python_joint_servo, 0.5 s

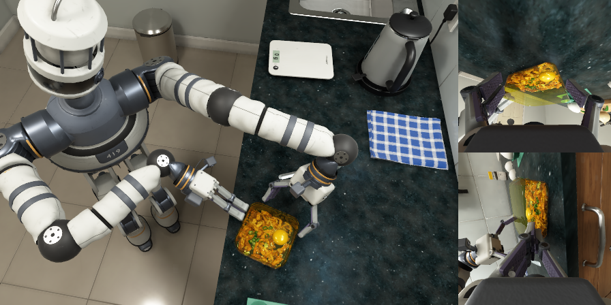R joints 106 -1 91 104 26 76 -6, 455 186 954, 78 47 -42, -38 -18 -91, 0. L joints 131 4 -48 42 69 -102 60, 532 272 955, 2 -54 -84, 100 4 0, 110. Torso joints 413. Camera 693 -20 1766, -42 30 -86, 58 81 0
right.servo_j([1.843, -0.012, 1.591, 1.812, 0.462, 1.320, -0.100])
right.gripper.move(0.000)
left.servo_j([2.293, 0.069, -0.845, 0.739, 1.202, -1.775, 1.047])
left.gripper.move(0.110)
torso.move(0.413)

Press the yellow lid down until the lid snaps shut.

right.servo_j([1.839, -0.016, 1.587, 1.801, 0.455, 1.313, -0.098])
left.servo_j([2.285, 0.072, -0.842, 0.730, 1.201, -1.779, 1.045])
left.gripper.move(0.109)
